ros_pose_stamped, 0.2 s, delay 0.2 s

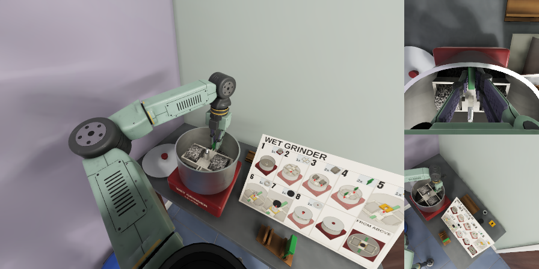R 678 -57 191, 0 1 -100, -50 -87 -1, 13. Base. Camera 242 1 581, 78 0 -62, 1 -100 0
pose: {position: {x: 0.6784, y: -0.0569, z: 0.1913}, orientation: {x: -0.966, y: 0.257, z: 0.002, w: 0.004}}
gripper: {position: 0.0127}
base: {forward: 0.0000, left: 0.0000, turn_left: 0.000}

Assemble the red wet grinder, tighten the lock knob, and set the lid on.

pose: {position: {x: 0.6782, y: -0.0568, z: 0.1878}, orientation: {x: -0.966, y: 0.258, z: 0.001, w: 0.004}}
gripper: {position: 0.0003}
